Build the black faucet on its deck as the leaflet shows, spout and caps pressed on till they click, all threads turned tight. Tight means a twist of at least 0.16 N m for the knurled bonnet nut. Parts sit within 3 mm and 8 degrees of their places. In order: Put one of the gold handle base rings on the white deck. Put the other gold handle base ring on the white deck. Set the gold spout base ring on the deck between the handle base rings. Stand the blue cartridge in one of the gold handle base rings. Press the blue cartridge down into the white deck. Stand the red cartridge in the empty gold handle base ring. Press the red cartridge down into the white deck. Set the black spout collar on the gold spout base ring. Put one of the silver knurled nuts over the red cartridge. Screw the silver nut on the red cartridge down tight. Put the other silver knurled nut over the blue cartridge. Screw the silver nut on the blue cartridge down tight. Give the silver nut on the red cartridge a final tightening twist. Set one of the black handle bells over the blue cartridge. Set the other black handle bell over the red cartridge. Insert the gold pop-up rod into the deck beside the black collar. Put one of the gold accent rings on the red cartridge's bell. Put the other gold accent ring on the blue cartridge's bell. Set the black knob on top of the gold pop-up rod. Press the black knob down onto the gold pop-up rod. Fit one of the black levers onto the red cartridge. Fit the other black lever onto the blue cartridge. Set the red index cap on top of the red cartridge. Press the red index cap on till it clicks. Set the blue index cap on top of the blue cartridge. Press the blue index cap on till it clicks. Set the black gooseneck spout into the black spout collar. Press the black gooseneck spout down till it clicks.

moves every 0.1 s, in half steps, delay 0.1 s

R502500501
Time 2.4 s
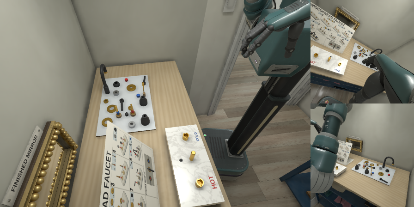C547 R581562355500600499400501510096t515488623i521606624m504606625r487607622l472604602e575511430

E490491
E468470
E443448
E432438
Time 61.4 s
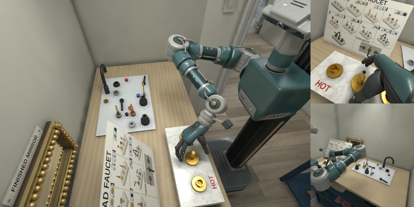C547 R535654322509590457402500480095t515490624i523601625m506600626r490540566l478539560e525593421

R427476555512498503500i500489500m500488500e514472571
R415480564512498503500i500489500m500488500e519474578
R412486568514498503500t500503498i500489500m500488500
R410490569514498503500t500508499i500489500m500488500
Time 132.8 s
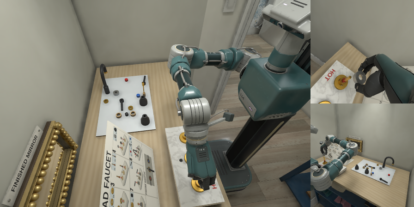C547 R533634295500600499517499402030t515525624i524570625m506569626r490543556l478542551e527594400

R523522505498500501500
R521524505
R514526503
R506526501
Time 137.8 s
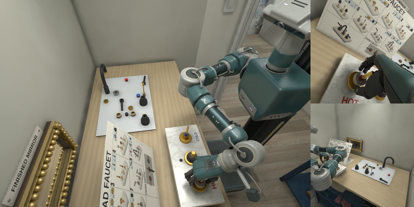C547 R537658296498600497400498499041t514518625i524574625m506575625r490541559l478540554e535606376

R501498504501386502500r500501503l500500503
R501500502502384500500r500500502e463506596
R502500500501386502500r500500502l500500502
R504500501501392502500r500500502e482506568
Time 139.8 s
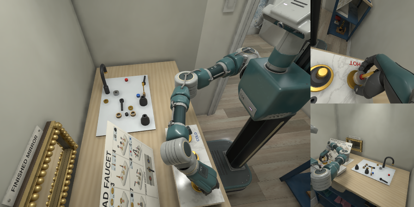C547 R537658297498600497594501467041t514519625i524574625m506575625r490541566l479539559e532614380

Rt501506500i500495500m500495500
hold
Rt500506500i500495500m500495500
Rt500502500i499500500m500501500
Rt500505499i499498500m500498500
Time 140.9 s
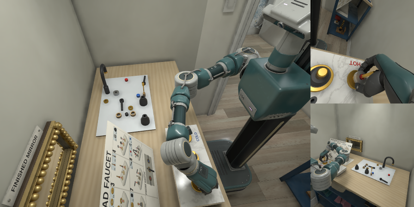C547 R537658297498600497594501467030t515525624i524570626m506570625r490540562l479539556e532614380

R502500500499582498500
R501500502499606498500t500512497i499494499r500500497l500500498e463482594
R501500502499608498500
R502500500498596500500r500501497l500501498e485426562
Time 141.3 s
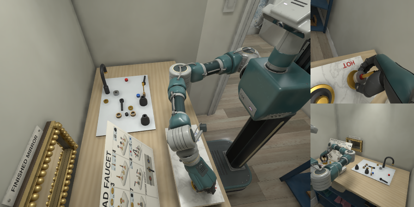C547 R537658297498600498562500422030t515525624i524570625m506570625r490540559l479540554e527613393

R500502500496584499500
R500502500499578498500e503428521
R500502500499576498500t502512498r499501499l500501499e502468509
R500500500499576498500e500504500
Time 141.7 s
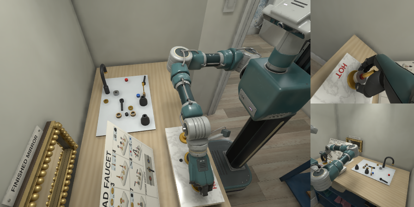C547 R538657297498600498508498400030t515525624i524570626m506570625r490541557l479541552e526598402

R500500498498578500500e496542491
R500500498498588500500i499493498r500502499l500501499e501550471
R499500498499602498500
R499500498499612498500
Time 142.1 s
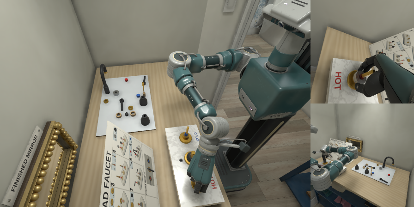C547 R538658297499600498452497412030t515525625i524570625m506570625r490543556l478542551e525602400

R499498498498616500500
R499498498498618500500
R498498500498618500500e546508402
R498498500500590500500
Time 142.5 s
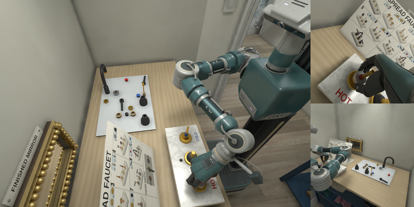C547 R538658297499600497404498473030t515523625i524568625m506568625r490543556l478542551e531604384

hold
R500498502500512500500i499496500m500496499
hold
Rt504514497
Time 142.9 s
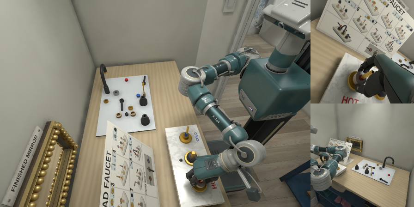C547 R538657297499600497400499503030t514523625i524568625m506568625r490543556l478542551e535605375

R500500500502500500500
Rt502507499i500498499m500498499
Rt499500500i500501500m500501500
Rt500499500
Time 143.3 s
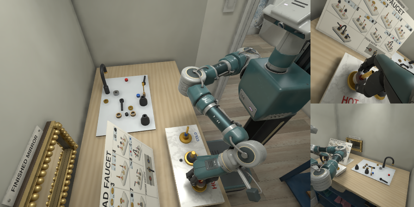C547 R538657297498600497400498503031t514523625i524568625m506569625r490543556l478542551e536605375

Rt500499500i500502500m500502500
Rt500499500i500503500m500503500
Rt500498500i500504500m500504500
Rt501497499i500504500m500504500r500499502l500499501
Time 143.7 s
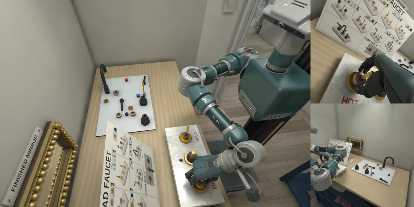C547 R537657297498600497400498503036t513520625i524571625m506571625r490543556l478542551e536605375

R501500502t502498499i500503500r500498506l501498505
Rt502500500r500498504l500498504
Rt501501500r500498507l501498506
R502500500500472500500
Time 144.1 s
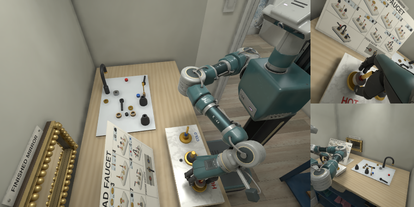C547 R537658297498600498400498503041t515518625i524574626m506574625r490541560l478540555e536605375

R502500500502428500500t500501500r500499505l501499504
R500500502501398502500r500500502e460486583
R501500504501386502500
R503498503500386502500
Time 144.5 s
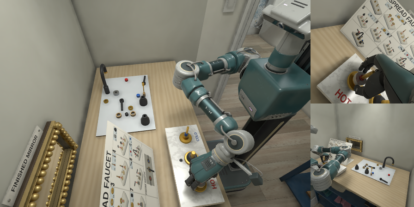C547 R537658296498600498411498454041t515519625i524574626m506574625r490540566l479539559e531603384

R504498501500388500500e472514584
R502498500500394502500e483502564
R500498500500406502500
R502500499500414502500
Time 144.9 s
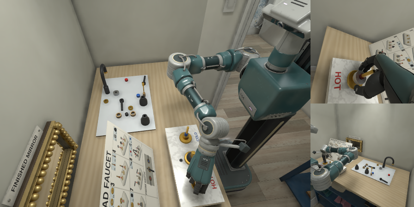C547 R537658297498600498468497405040t515519625i524574626m506574625r490540566l479539559e525604400

R502496499500418500500
R502498499500418500500e499534494
R500498500501416502500
R502500499501410502500e511538455
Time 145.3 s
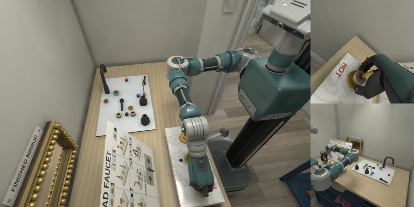C547 R537657297499600498525498403040t515519625i524574626m506574625r490540566l479539559e525609402

R502502499501404502500
R502500499501396502500e526508418
R502498500501390502500
R502496499500412502500e536490416
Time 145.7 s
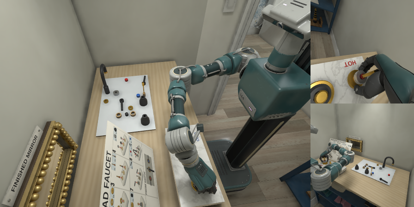C547 R537658297498600498581500441040t515519625i524574626m506574625r490540566l479539559e528615391

R504498499500456500500
hold
hold
R500500502500500502500
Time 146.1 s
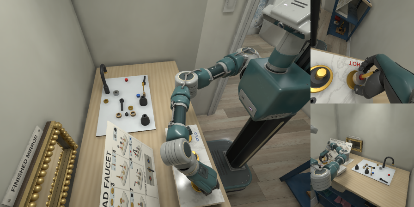C547 R538658296499600497594500467040t515519625i524574626m506574625r490540566l479539559e532613380

hold
Rt500504500i500496500m500496500
Rt500506500i500495500m500495500
Ri500495500m500495500
Rt500505500i500499500m500495500
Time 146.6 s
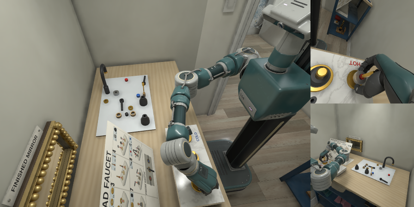C547 R537658296498600497594501467034t515522625i524572626m506572625r490540566l479539559e532613380

Rt500503499i500498499m500498499
R501500502t500507498i499496499m500497498r500500499l500501499
Rt501511497i499493499m500495498r500500497l501500497
hold
Rt501511498m500494499r500500497l501500497
Rr500500497l501500497
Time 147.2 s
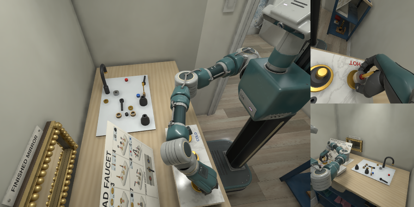C547 R537658297498600497594501467031t515525624i524570626m506570625r490540563l479539557e532613380

R501498502500510500500
R501500502500550500500r500500497l500500498
R501500502498588500500e463490586
R501500502497604497500r500501497l500501498
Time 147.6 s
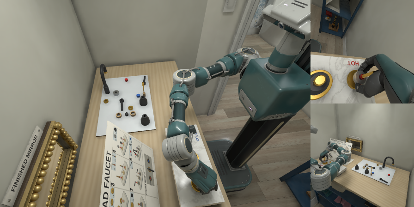C547 R537658297498600498585501447031t515524624i524570626m507570626r490540560l479539554e531614384

R501500502497602497500
R502502500499594498500e487444556
R502502500499584498500m499494498r499501499l500501499
R502502500499576498500
